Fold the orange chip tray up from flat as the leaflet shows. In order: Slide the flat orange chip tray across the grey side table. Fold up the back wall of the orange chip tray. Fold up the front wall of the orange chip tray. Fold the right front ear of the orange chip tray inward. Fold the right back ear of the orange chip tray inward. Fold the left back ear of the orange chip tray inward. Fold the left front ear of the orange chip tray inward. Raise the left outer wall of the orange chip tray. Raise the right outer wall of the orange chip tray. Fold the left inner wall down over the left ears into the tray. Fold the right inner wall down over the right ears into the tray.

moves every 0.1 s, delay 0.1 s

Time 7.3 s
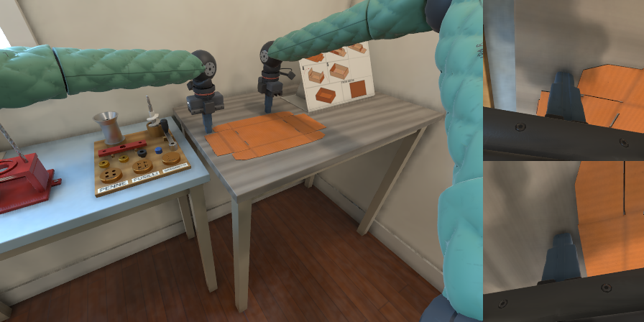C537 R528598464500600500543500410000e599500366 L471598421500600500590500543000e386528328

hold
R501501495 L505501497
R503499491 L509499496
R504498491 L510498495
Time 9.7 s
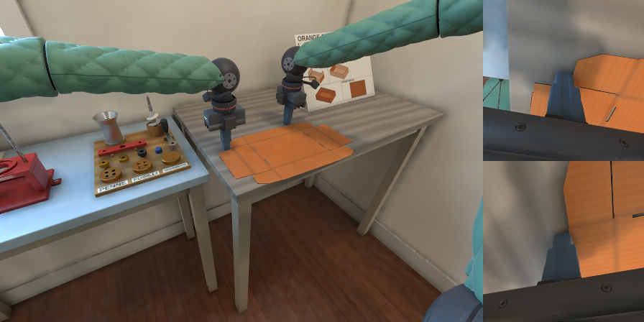C537 R543598435500600501544501410000e625494350 L489597393500600500590500544000e384522325

R508498482 L509499482e503502502
R509499481 L509499482e504502503
R509499481 L509499481e504502503
R509498482 L509498482e505502503
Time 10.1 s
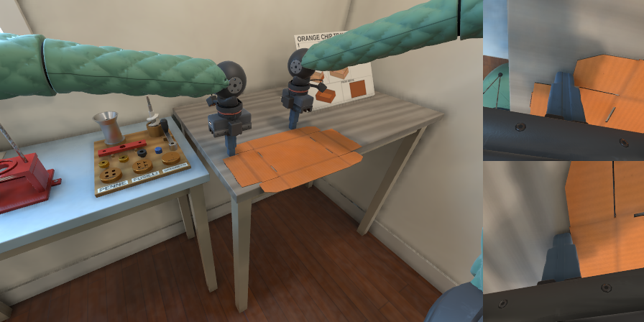C537 R547598427500600501544501410000e631495345 L493598385500600500590500545000e384520325

R508498483 L509498482e505502503
R506499486 L507498486
R504497490 L503497490
R501491496 L497491496
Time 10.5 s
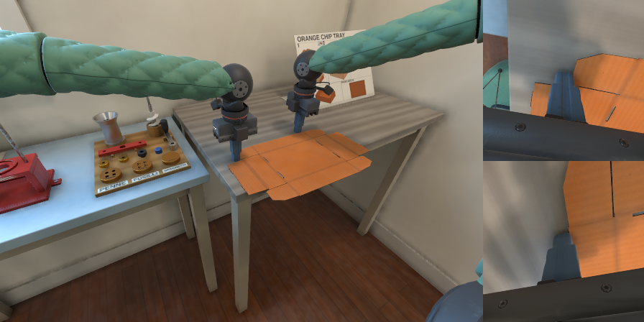C537 R550598422500600501544501410000e636495341 L496597379500600500590500544000e385518325

R499483500500499500540 L494484502499500499500
R502480492500499500540 L501480517495500497500
R509480480500500500540 L511481531490500495500
R517487468499500499540 L521487536487500494500e535524523
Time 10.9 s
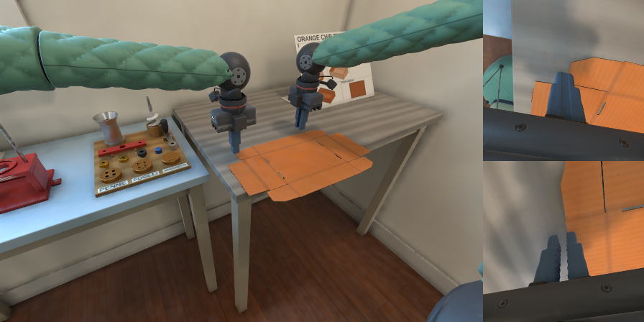C537 R551592419500600500545500411020e639494338 L497591384503600495590499545000e385518324

R522494459498500499540 L527492536486500493500e541526524
R523497454498500499540 L531496534487500493500
R522497452498500499540e533521474 L532499532488500494500
R520497452 L532502531488500494500
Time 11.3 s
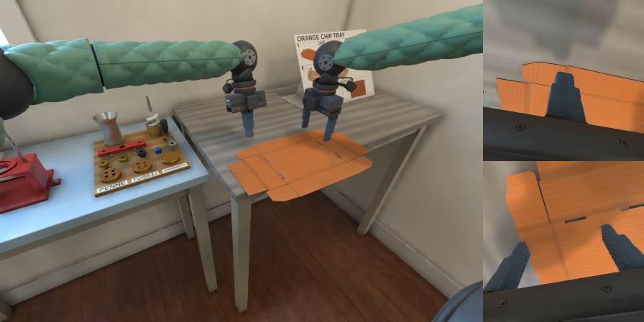C537 R560590402501600499545499411099e651498326 L508588399512596475590500544000e400527333

R520499452498500499500 L531504530488500494500
R517508455 L519503517493500496500
R513517460498500498500 L507500505
R506516474
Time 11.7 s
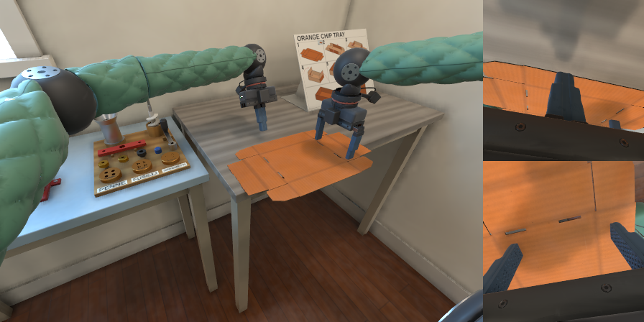C537 R567592383501600497545497411110e666510313 L518590410519590461590500544000e418538340

R501511489
R501509498
R501508500
R501507499
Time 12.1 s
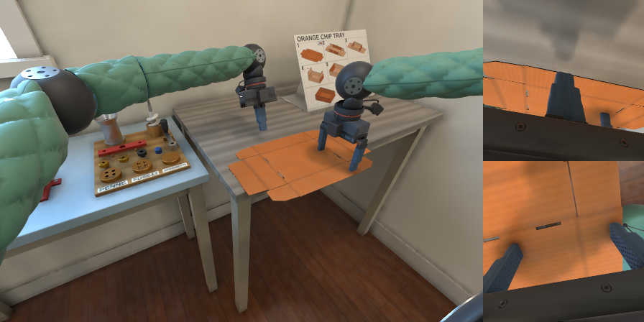C537 R569597379502600497545496411109e669515311 L518590410519590462590500544000e418538341

hold
hold
R502506499
hold
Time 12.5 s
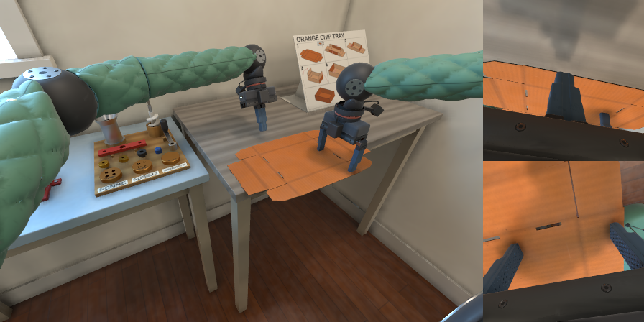C537 R569597380501600498545498411108e670517311 L518590410519591462590500545000e419538341

hold
L499498499
L499497499
hold
hold
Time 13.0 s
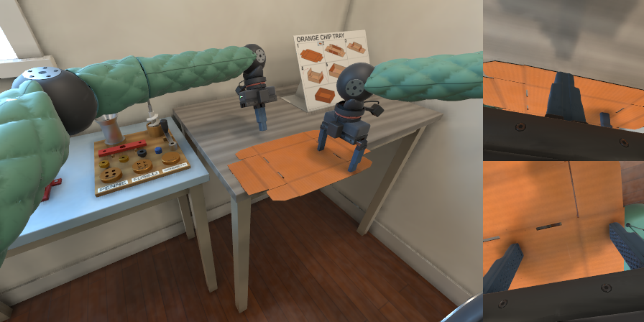C537 R569597380501600498545498411108e670517311 L518589411519591462590500545000e419538341

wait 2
Re487477508
Re481462507
Re478457507
Re476459507
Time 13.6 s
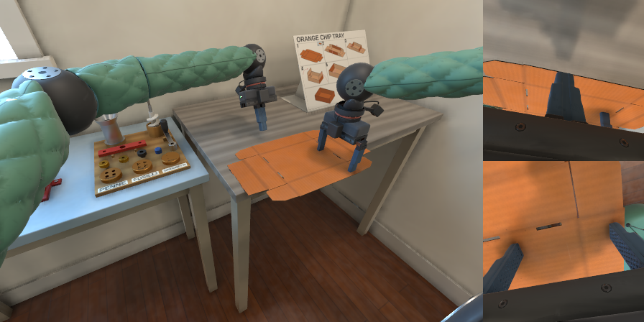C537 R569597380501600498545498411108e668510311 L518590410519591462590500544000e418538341

Re475461508
Re474462509
Re472463510
R501506498497501498500e470465510
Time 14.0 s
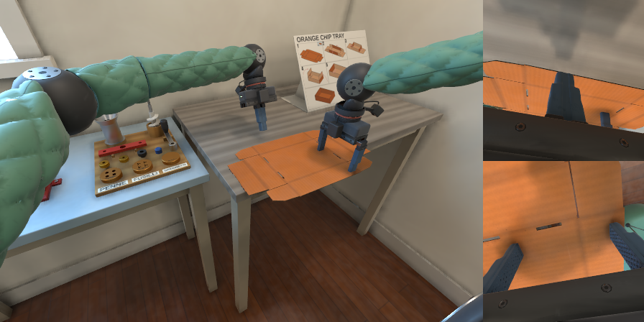C537 R569597380501600498545498411108e661494309 L518590411519591462590500545000e419538341

Re470468511
Re475476512
hold
hold
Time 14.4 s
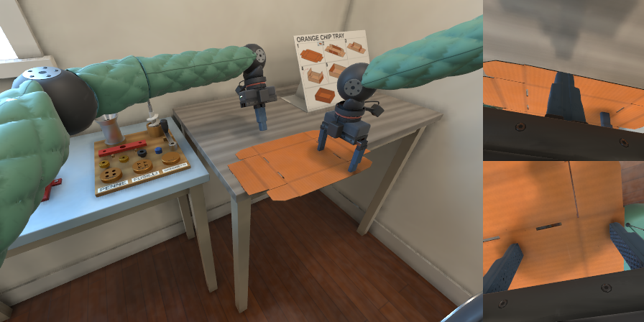C536 R569597380501600498545498411108e652481308 L518589411519591462590500544000e419538341

hold
R502501499503501501500 L501508497e507506503
R503497499509501504500 L502517496e506511503
R502496499512501505500 L503514494e504512502
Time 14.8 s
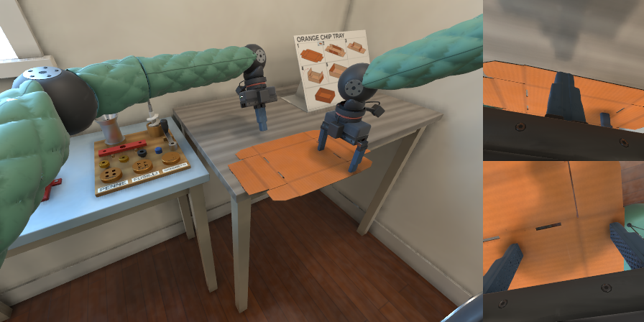C537 R569597380499600501545501411110e653480306 L519591410519591462590500545000e419538341

R500495498512501506500 L502506492e505508503
R498496498509500504500 L502501491e505505502
R498498498506500503500 L503500490e504504501
R499501499501500500500 L503499491
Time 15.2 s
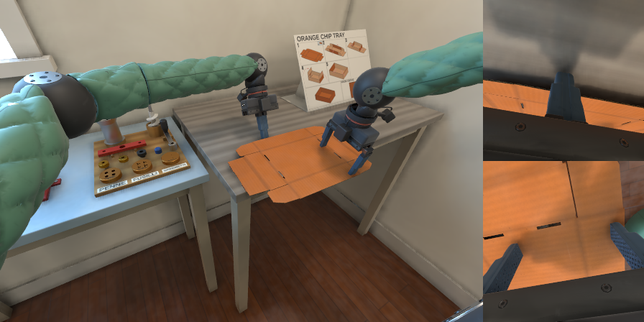C537 R569596380491598517543519412110e658482297 L520596407519591462590500544000e417540341

R500502499496500498500 L503499491
R500503499490500495500 L502499494
R500502499486500493500 L501498495
R499502498486500493500 L501496495
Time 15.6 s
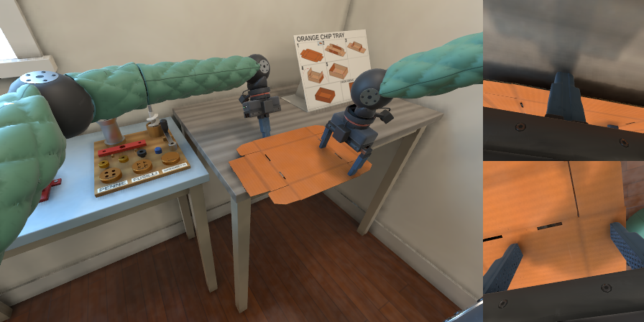C537 R569598380494599512544514411110e656482300 L521596404519591462590500544000e416540341

R499503498489500494500 L502494494
R500504498493500496500 L505489490
L507486486
L511487480
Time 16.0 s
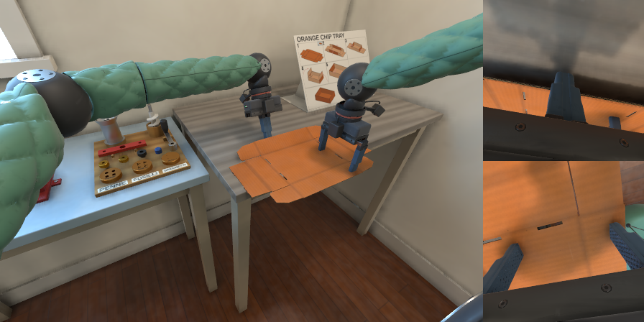C537 R569597380502600498544497410109e652480307 L522594402519591462590500545000e416538340

R500506498497500499500 L512490476e502497500
L512496475e501499500
L511501477e503501501
L509504481
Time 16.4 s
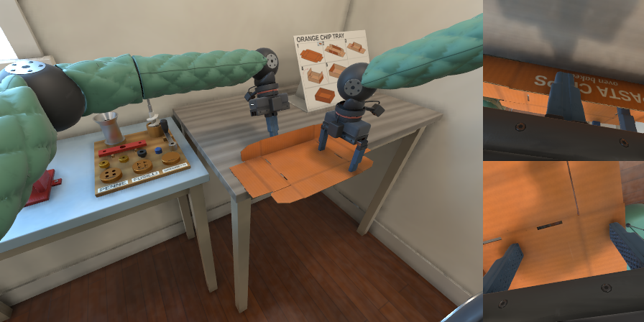C537 R569597380501600498544498410108e651480308 L527590394519591462590500545000e414536340

L506505486
L502503493
L500499497
L498490501504500502500
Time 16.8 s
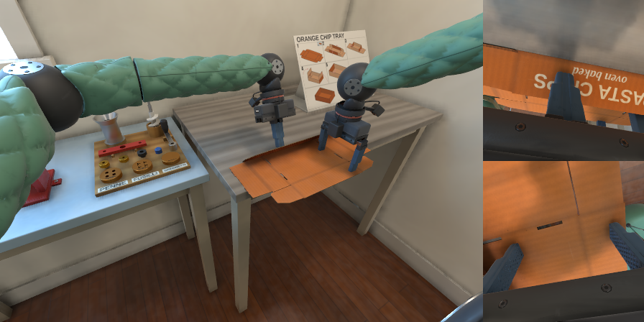C537 R569597380501600498544498410108e651480308 L529592389519591462590500545000e414536340

L497480503509500504500
L496473501512500506500
L494474497513500507500
L496490482514500507500e497469491
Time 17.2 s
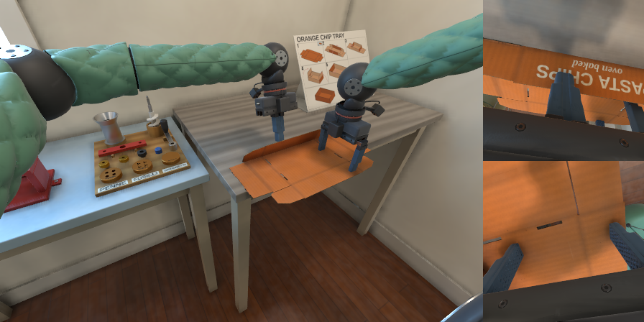C537 R569597380501600498544498410108e652480308 L529586390514595472590500545000e414528338

R500505498498500499500 L499510468514500506500e495476492
R500499498501500501500 L501526467514500506500e499485495
R501492497505500503500e506501489 L501532475513500506500e504491498
R504487491510500505500e507492474 L500525485508500504500
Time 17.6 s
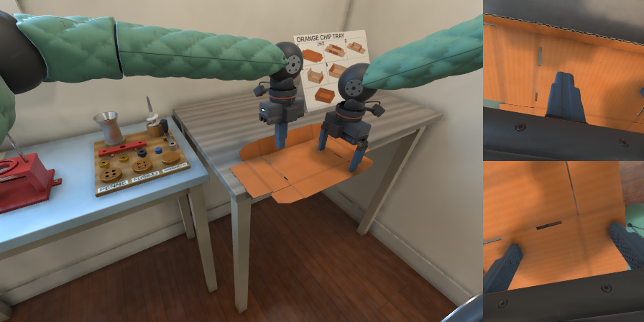C537 R569597380500600500544500410110e653481307 L528589380504600493590499545000e411516334

R507484483513500506500e512491462 L499514493
R508489480513500506500e516499462 L499508497
R507496482512500506500 L499509498
R504500489508500504500 L500507500
